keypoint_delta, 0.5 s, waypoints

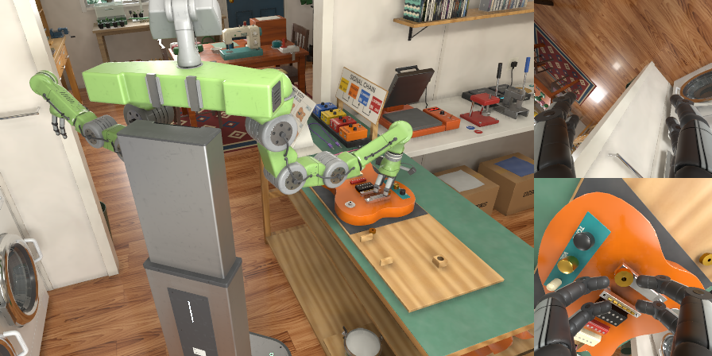R 402 877 1299, -12 99 7, -48 0 -88, 32, tips 18 -24 131, 18 24 131, -18 24 131, -18 -24 131. L -858 661 1596, -6 84 54, -47 45 -76, 126, tips 18 74 147, 18 -74 147, -18 -74 147, -18 74 147. Base. Camera 966, -3 52 85, 100 5 0

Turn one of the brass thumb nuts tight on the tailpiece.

R500502497444500468556500464t500500500i500501500m500500500r500500500 L500500500 B500500500
